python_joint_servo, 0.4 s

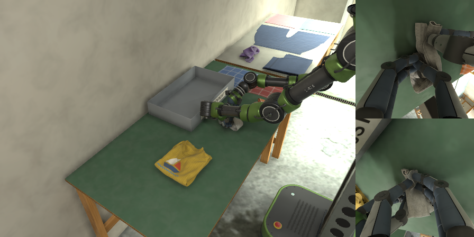R joints -14 15 69 57 -56 104, 589 24 25, 13 31 -94, -36 -87 -34, 0, tips 0 -12 145, 12 3 147, -12 4 147. L joints 0 28 46 59 -100 66, 556 77 17, -14 -38 -91, -31 -86 41, 0, tips 0 5 144, 12 -1 145, -12 1 145. Torso joints 698. Base. Camera 53 1164 1004, 49 -61 -62, -80 -59 -4
right.servo_j([-0.245, 0.255, 1.208, 1.003, -0.970, 1.819])
right.gripper.move(0.000)
right.move_thumb(0.000, -0.012, 0.145)
right.move_index(0.012, 0.003, 0.147)
right.move_middle(-0.012, 0.004, 0.147)
left.servo_j([0.003, 0.487, 0.797, 1.027, -1.744, 1.150])
left.gripper.move(0.000)
left.move_thumb(0.000, 0.005, 0.144)
left.move_index(0.012, -0.001, 0.145)
left.move_middle(-0.012, 0.001, 0.145)
torso.move(0.698)
base.move(0.000, 0.000, 0.000)

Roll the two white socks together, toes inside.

right.servo_j([-0.295, 0.337, 1.145, 0.774, -1.002, 1.986])
right.move_thumb(0.000, -0.002, 0.141)
right.move_index(0.012, -0.006, 0.143)
right.move_middle(-0.012, -0.004, 0.143)
left.servo_j([0.002, 0.488, 0.788, 1.025, -1.739, 1.144])
left.move_thumb(0.000, -0.006, 0.139)
left.move_index(0.012, 0.005, 0.142)
left.move_middle(-0.012, 0.008, 0.142)
